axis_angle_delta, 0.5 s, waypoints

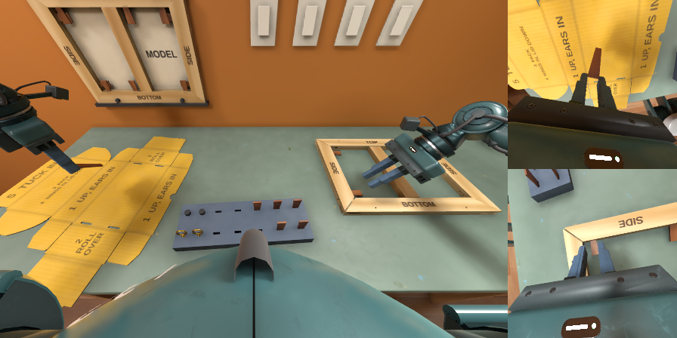R 395 -311 870, -2 58 -81, 100 1 -1, 21. L 381 428 936, 0 0 -100, -50 -87 0, 19. Base. Head 0 47. Camera 109 0 1217, 68 0 -73, 0 -100 0

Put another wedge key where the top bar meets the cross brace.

right position: -0.9 6.6 3.7; rotation: -0.71 0.12 -0.69 28.2; gripper: 3.4
left position: 0.0 0.0 0.0; gripper: 0.0
base: 0.0 0.0 0.0
